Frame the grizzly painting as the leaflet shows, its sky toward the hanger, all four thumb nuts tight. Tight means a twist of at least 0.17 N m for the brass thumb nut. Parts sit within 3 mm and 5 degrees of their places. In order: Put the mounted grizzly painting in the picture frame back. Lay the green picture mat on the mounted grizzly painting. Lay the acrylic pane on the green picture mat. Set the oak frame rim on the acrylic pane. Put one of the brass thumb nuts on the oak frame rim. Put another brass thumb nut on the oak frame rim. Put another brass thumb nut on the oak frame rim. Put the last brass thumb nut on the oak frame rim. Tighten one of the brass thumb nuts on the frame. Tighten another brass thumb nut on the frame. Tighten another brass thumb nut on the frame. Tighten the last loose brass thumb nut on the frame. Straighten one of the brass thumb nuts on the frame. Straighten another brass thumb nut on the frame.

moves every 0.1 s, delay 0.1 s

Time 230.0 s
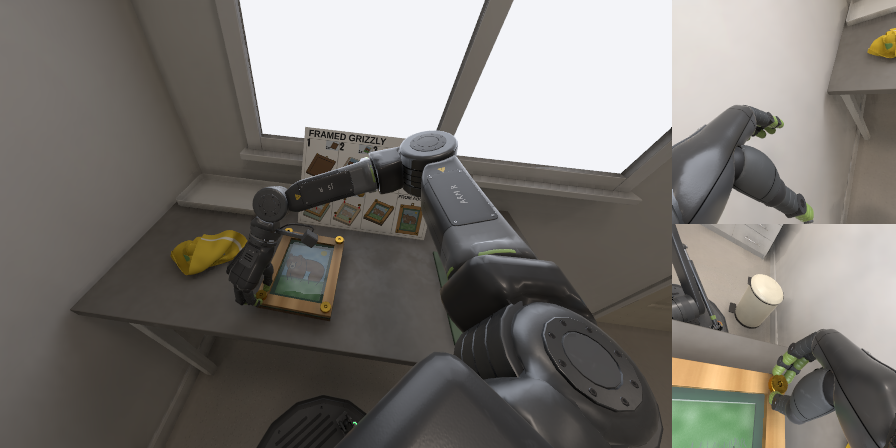C545 R464624315501600501433501426017t515530624i524562625m506561626r489543556l478542551e551550343 L380549223500600500558500418096t515512623i521394624m504394625r487393622l472396602e413527132 E464541

hold
hold
hold
Rt502509498i499495499m500495498
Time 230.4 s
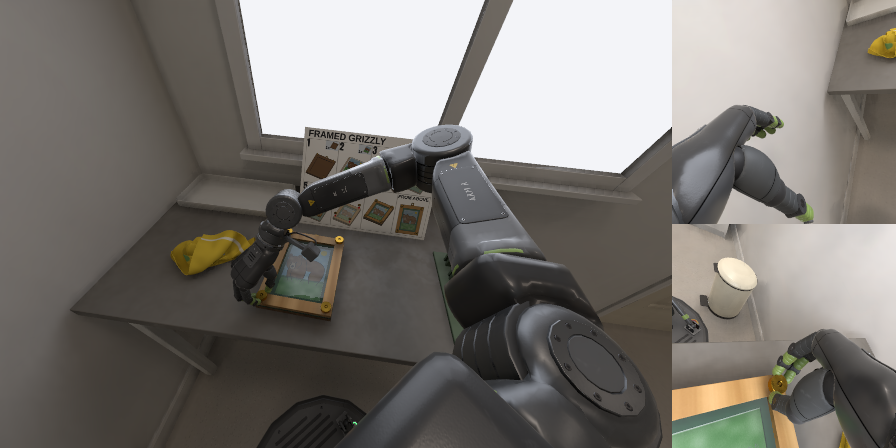C545 R464624314500600500426500432019t514528625i524562626m506562626r489543556l478542551e552549343 L380549223500600500558500418096t515512623i521394624m504394625r487393622l472396602e413527132 E464541

Rt500502500i500499500m500499500
Rt500499500i500501500m500501500
Rt500499500i500502500m500501500
Rt501498500i500502500m500502500
R501499501t501498500i500502500m500502500
Rt500495500i500506500m500508500r500499502l500499501
Rt500497500m500507499r501497503l501497503
Rm500504499r500498506l500498504
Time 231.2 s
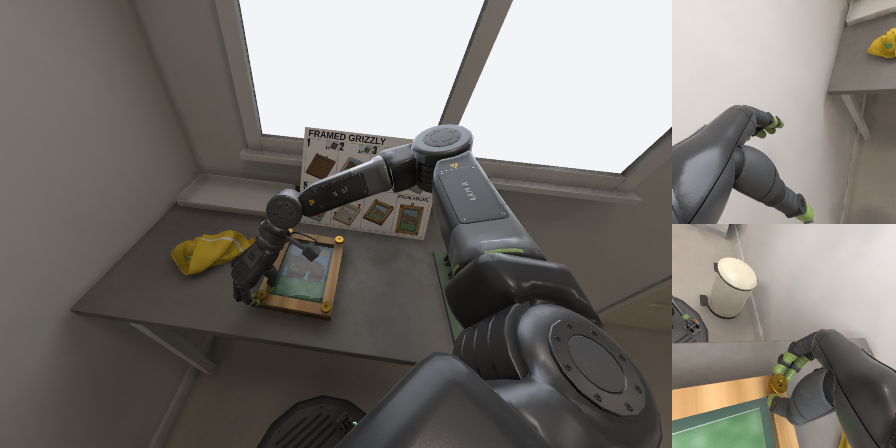C545 R464624314500600500426500432029t515524624i524567626m506568626r490542557l478541551e552549343 L380549223500600500558500418096t515512623i521394624m504394625r487393622l472396602e413527132 E464541

Rr500499504l501499506
R501500500500493500500r500500503
R501500500500474500500r500500502l501500504
R501500500500454500500r500500502l500500502
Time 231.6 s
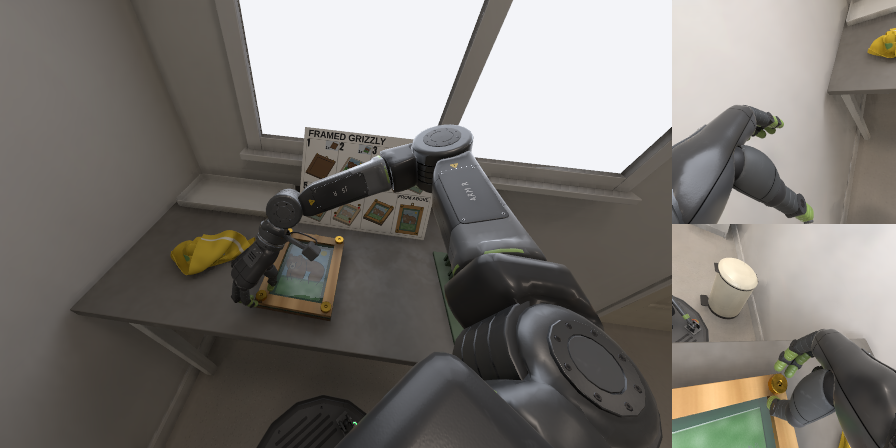C545 R465624314500600500431500427032t515523624i524570626m506570625r490540562l479540557e550551343 L380549223500600500558500418096t515512623i521394624m504394625r487393622l472396602e413527132 E464541

R500500500500444500500r500500502
R500500500500442500500r500500502
R500500500500442500500r500500502
R500499500500443500500l501499501e449499490
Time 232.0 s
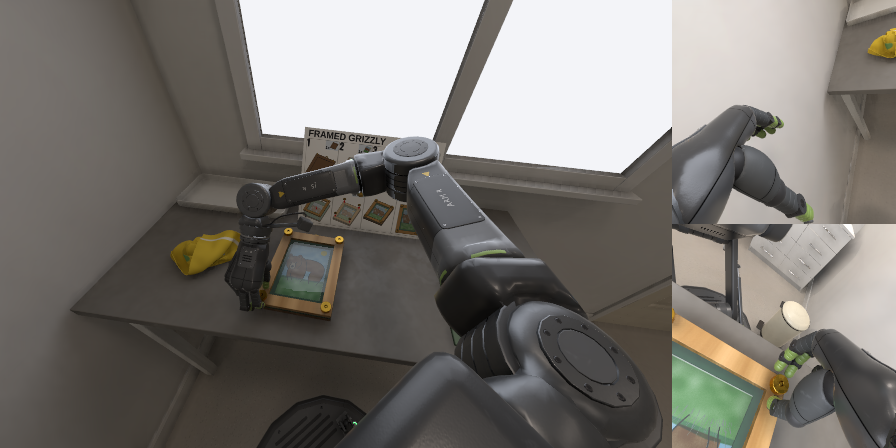C545 R465624314499600500500500400032t515523624i524570626m506570625r490540565l478540559e533556342 L380549223500600500558500418096t515512623i521394624m504394625r487393622l472396602e413527132 E464541

R501499500500442499500r500500501
R501499501501442499500
R501500500501442500500
R501499500501442500500
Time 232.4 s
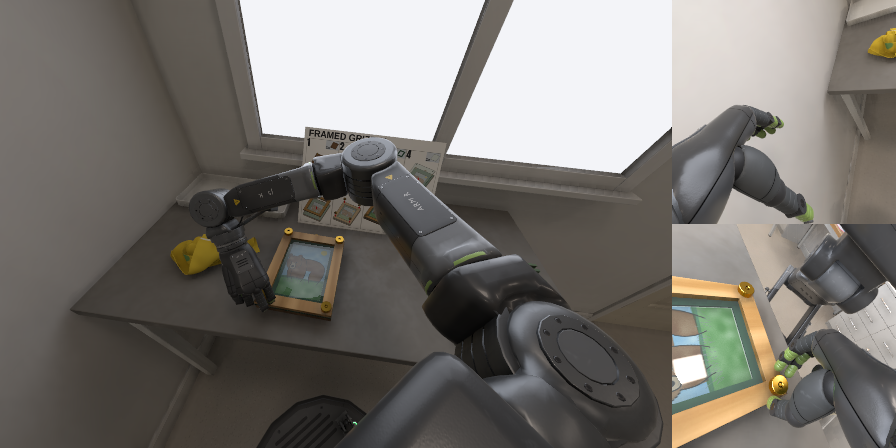C545 R465624314499600499572500431032t515523624i524570626m506570625r490540566l479539560e515555337 L380549223500600500558500418096t515512623i521394624m504394625r487393622l472396602e413527132 E464541

R501499501501443500500
R501499501501443500500e479487489
R501499501501443500500
R501499500501447500500
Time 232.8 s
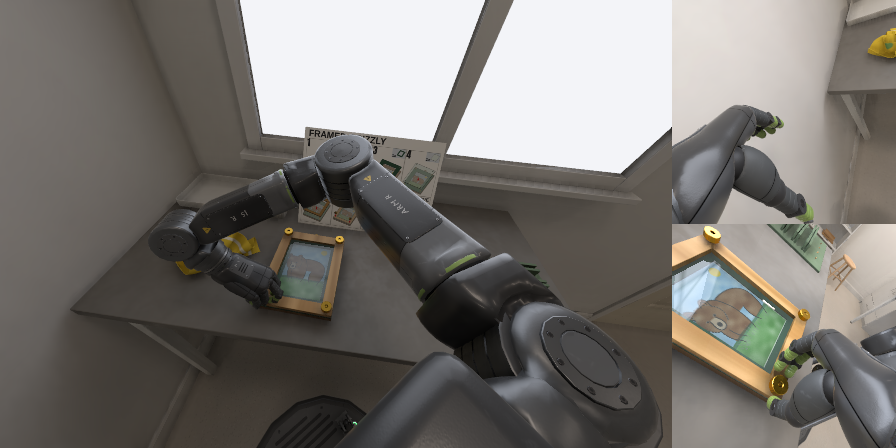C545 R465624314499600499600501504032t515523624i524570626m506570625r490540566l479539560e507550334 L380549223500600500558500418096t515512623i521394624m504394625r487393622l472396602e413527132 E464541

R501500500501459499500
R501500500500473499500
R500499501500488500500
hold
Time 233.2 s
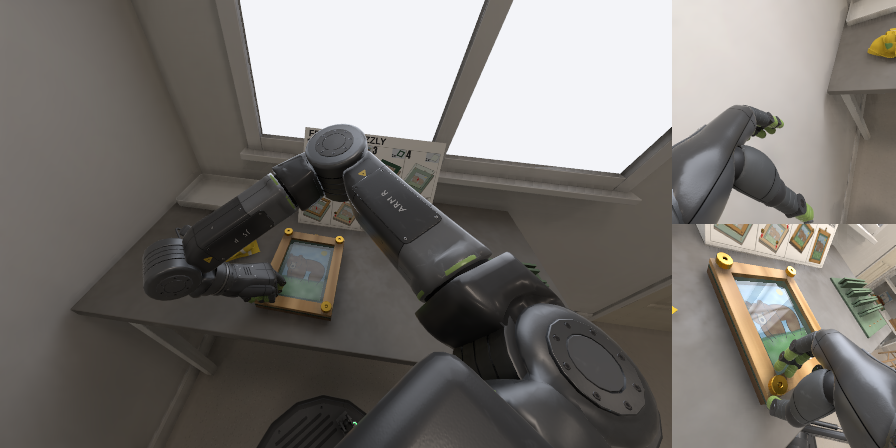C545 R465624314500600500585500553032t515523624i524570626m506570625r490540566l479539560e506548333 L380549223500600500558500418096t515512623i521394624m504394625r487393622l472396602e413527132 E464541

hold
R501500500500500500500
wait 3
R502500501t500503500i499495500m500497500
Rt500505500i499493500m500495500
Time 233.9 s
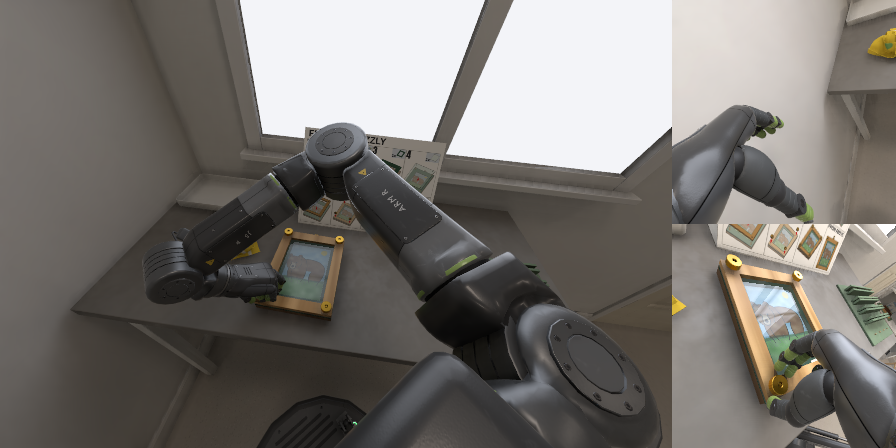C545 R465624315500600500584500554030t515524624i524569626m506569625r490540566l479539560e506548333 L380549223500600500558500418096t515512623i521394624m504394625r487393622l472396602e413527132 E464541

Rt500505500i500493500
R501499501t500505500i500493500m500495500
Rt500500499i500493500m500495500
Ri500493499m500495500
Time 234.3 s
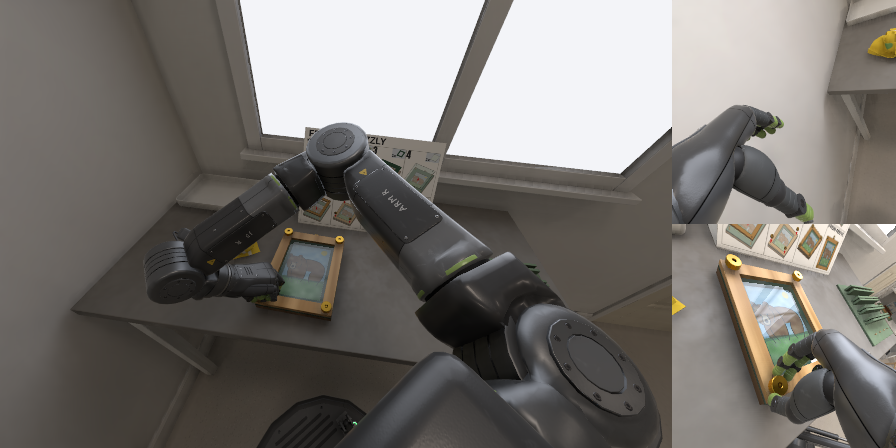C545 R465624315500600500584500554020t515527625i524560626m506563625r490540566l479539560e507548333 L380549223500600500558500418096t515512623i521394624m504394625r487393622l472396602e413527132 E464541

Ri500498499m500495500
Rm500495500
Rt501507499i499495499m500498499l500500499
Rt502517496i498489497m500494496r500500498l500500498
Rt502521494i498487496m500492495r500500497l501500497
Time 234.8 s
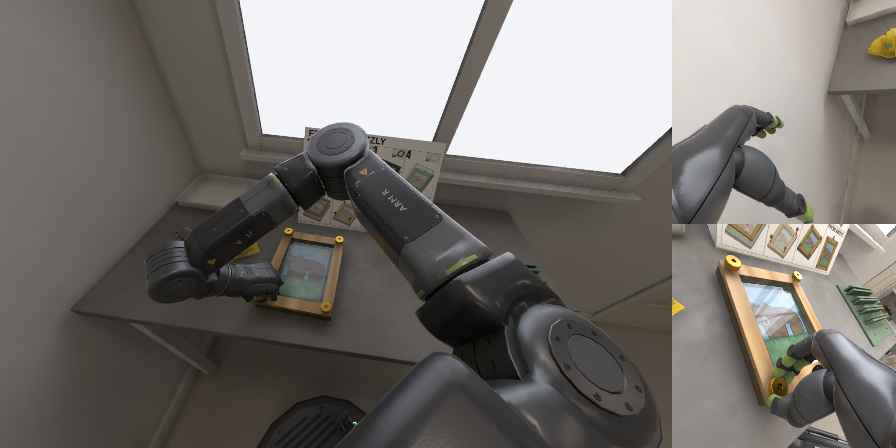C545 R465624315500600500584500554018t515526624i524558626m506560626r490540566l479539559e506547333 L380549223500600500558500418096t515512623i521394624m504394625r487393622l472396602e413527132 E464541

Rr500500497
R501499500500506500500t502520494m500491496r500500497l501501497
R501499500500517500500r500500497
R501499500500526500500m499491496r500500497l500500498e498501499
